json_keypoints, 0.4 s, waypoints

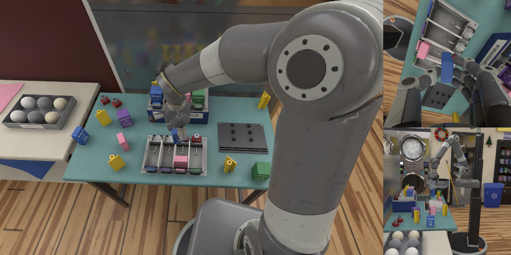R 402 341 1060, 7 4 -100, 81 59 8, 23, tips 0 -24 176, 30 22 178, 0 22 178, -30 22 178. Base. Head 15 56. Camera 8 176 1704, 54 15 -83, 27 -96 0
{"arm": {"points": [393.9, 336.9, 1179.8, 385.1, 328.7, 1058.6, 419.4, 353.7, 1061.9], "thumb": [0.0, -24.2, 175.8], "index": [30.3, 21.7, 177.9], "middle": [0.0, 21.8, 178.4], "ring": [-30.3, 22.0, 178.0]}, "base": [0.0, 0.0, 0.000], "head": [0.270, 0.978]}

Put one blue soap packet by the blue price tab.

{"arm": {"points": [287.3, 445.4, 1141.9, 283.4, 444.3, 1021.2, 309.9, 450.6, 1023.3], "thumb": [0.0, -12.1, 171.8], "index": [30.3, 15.7, 176.0], "middle": [0.0, 13.7, 176.2], "ring": [-30.3, 16.0, 176.0]}}
